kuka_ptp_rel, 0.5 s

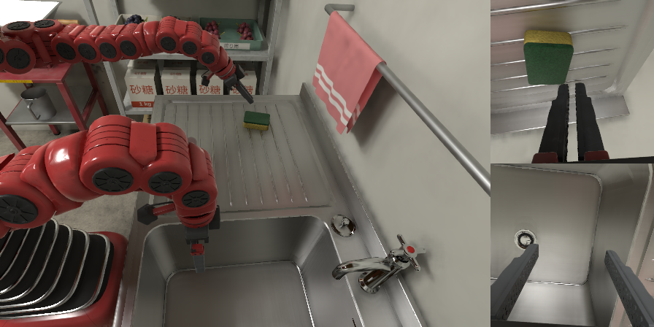R joints 58 35 -30 3 14 -36 7, 657 -274 373, 0 0 -100, 0 100 0, 80. L joints 51 30 -29 3 -9 -22 8, 837 271 370, 61 8 -79, -3 100 8, 7. Torso joints 645. Camera 681 -527 915, 14 66 -74, 99 -12 8

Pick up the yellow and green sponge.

R: PTP_REL {A1 -0.14, A2 0.00, A3 0.07, A4 -0.03, A5 -0.02, A6 0.02, A7 -0.04}
L: PTP_REL {A1 -15.43, A2 1.01, A3 9.52, A4 -2.74, A5 4.91, A6 2.53, A7 -3.15}
L: GRIP(8.6)
